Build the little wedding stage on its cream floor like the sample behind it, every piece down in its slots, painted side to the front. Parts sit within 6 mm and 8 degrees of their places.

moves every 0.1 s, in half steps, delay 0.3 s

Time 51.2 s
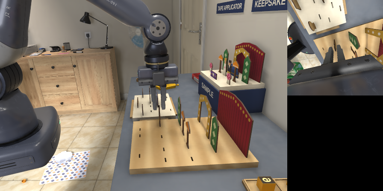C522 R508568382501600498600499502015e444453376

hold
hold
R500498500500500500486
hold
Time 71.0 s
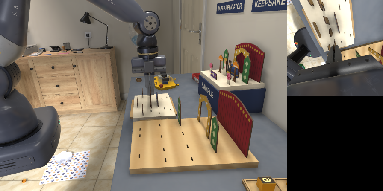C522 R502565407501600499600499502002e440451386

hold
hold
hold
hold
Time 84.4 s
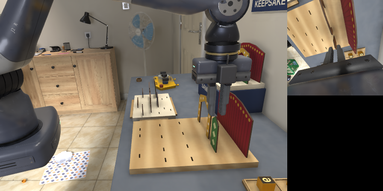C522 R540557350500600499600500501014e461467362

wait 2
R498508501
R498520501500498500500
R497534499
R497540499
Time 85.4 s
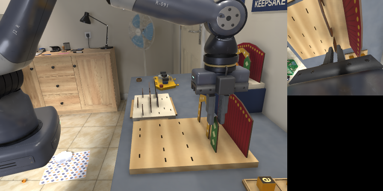C522 R539564350500600499600500502014e463469362

hold
R497498499500500500486
hold
hold
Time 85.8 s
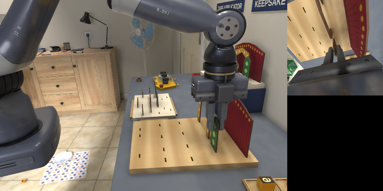C522 R540567351500600499600500502014e464470362

hold
R500498500
hold
hold
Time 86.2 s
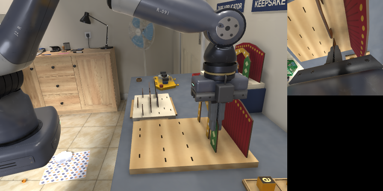C522 R539567350500600499600500502002e464470362

R498486501
R498470501
R497446499
R496430501
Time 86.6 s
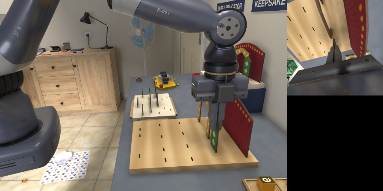C522 R540567351500600499600500502002e464470362

R490432512
R483450528
R469470550
R457488567
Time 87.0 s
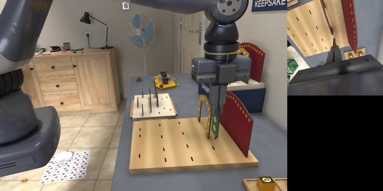C522 R539555351500600499600500502002e461466362

R449496581
R446498586
R445500588
R445500587
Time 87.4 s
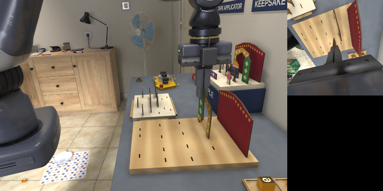C522 R532550363500600498600500502002e454460367

R445504587
R446510586
R449518581
R453528575
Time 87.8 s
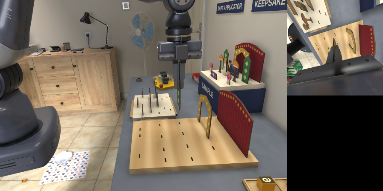C522 R521550382500600498600500502002e446454375

R465538556
R477544536
R489536517
R496526506
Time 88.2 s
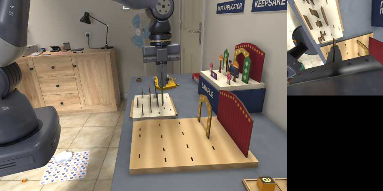C522 R510555399500600498600500502002e441451382

R500512500
R499504498
hold
hold
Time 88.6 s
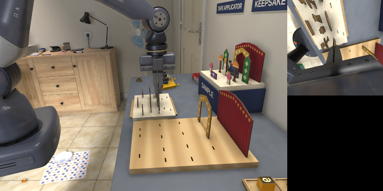C522 R508562403500600499600500502002e443453385

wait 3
R499502498
R499506498
R497506499
R497504499
R499504498
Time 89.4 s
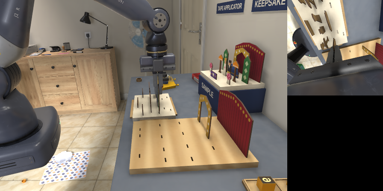C522 R509563403500600499600500502002e443453385

R499506498
R499506498
R499508498
R497508499
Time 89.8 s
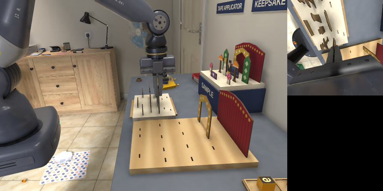C522 R508564403500600499600500502002e444453385

R497508499
R499506498
hold
R500500500500500500512
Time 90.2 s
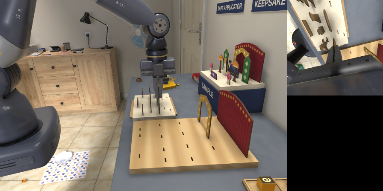C522 R508566403500600499600500502002e445454385

hold
hold
hold
hold
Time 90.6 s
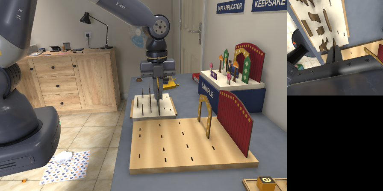C522 R508567403500600499600500502008e445454385

hold
hold
hold
hold
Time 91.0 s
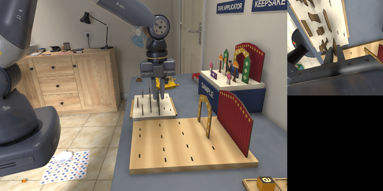C522 R508567403500600499600500502014e445454385

hold
hold
hold
R499486498
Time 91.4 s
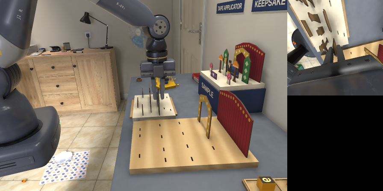C522 R508567403500600499600500502014e445454385

R497472499
R497452499
R500438496
R513438484
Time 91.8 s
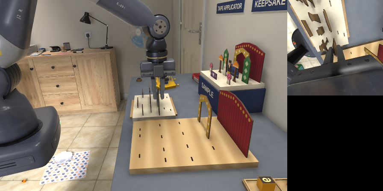C522 R509566403500600499600500502014e445454385

R528446473
R548464457
R564478442
R570490436
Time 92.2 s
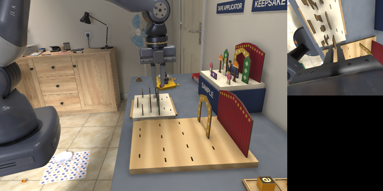C522 R510554402500600499600500502014e440451383

R571496433
R570500436499502498500
R565504440
R553510448
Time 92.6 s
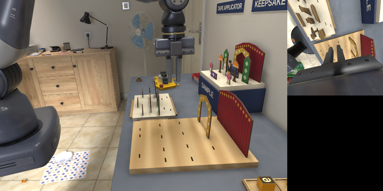C522 R522549390500600499600500502014e446454379

R543514461
R525516476
R510516488
R501510497
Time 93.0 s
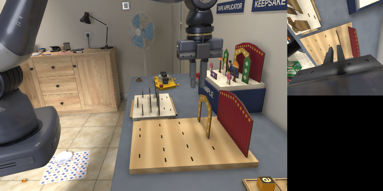C522 R537550377500600499600500501014e457462374

hold
R498500501
hold
hold
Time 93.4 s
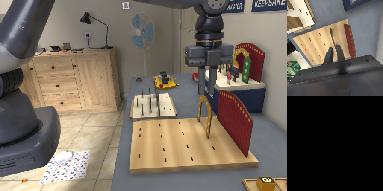C522 R540553374500600499600500501014e460465373

R497512499
R495526498
R495542498
R496550500500498500500
R494544500
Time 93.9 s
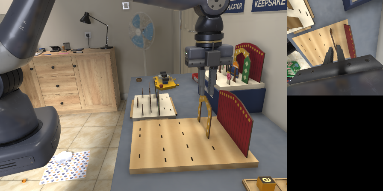C522 R540554374501600499600499501014e461465373

R496526500500500500500
R497510499
R497502499
hold
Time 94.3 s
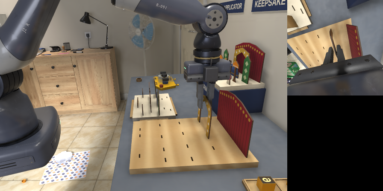C522 R539564374500600499600500502014e463468373

R497498499500500500486
hold
hold
hold
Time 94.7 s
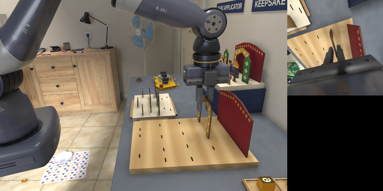C522 R539566374500600499600500501014e464468373

hold
hold
R498484501
R498468501
R495454504
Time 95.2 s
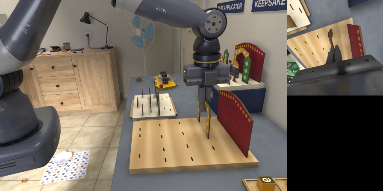C522 R539566374500600498600500501002e464468373

R492454512
R480462537
R464480564
R453488586
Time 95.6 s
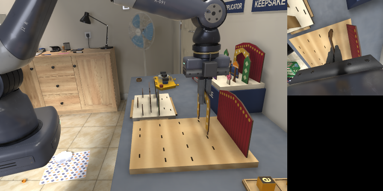C522 R539559375500600498600500501002e462466373

R449494593
R447498594
R446500597
R446502597
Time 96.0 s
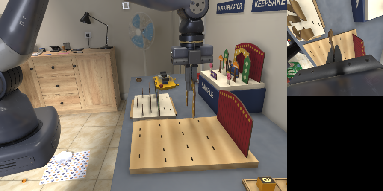C522 R531555390500600498600500501002e455461379

R450508591
R456514578
R465520562
R479524535
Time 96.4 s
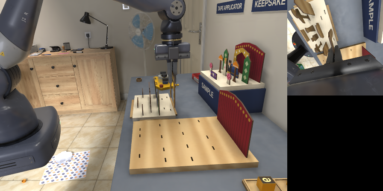C522 R520555411500600498600500501002e449457387

R490522514
R497514503
hold
R499500498
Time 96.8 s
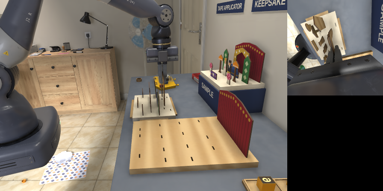C522 R514560423500600498600500501002e447458394

hold
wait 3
R499502498
R499504496
R499506496
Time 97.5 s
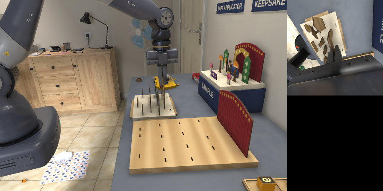C522 R514561423500600499600500501002e448458394

R497504499
R497504499
R499504498
R499506498
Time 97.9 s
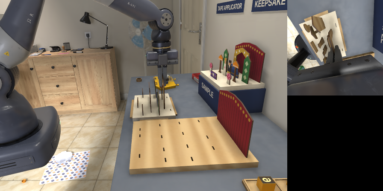C522 R514563423500600498600500501002e448459394

R499508498
R497508499
R497508499
R499506498
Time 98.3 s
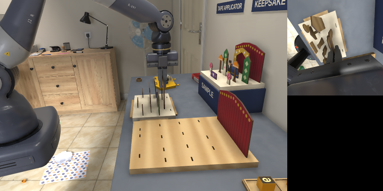C522 R514564423500600499600500501002e449459395

hold
R499500498500500500512
hold
hold
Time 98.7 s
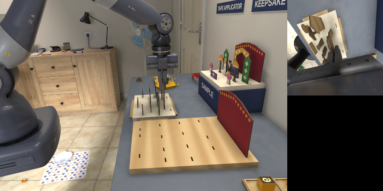C522 R514566423500600499600500501002e449460395

hold
hold
hold
hold
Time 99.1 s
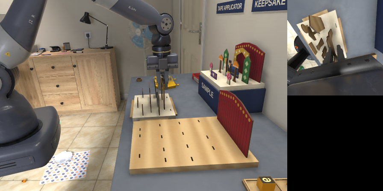C522 R514566423500600498600500501014e449460395

R500484500
R499464498
R497436499
R499416496
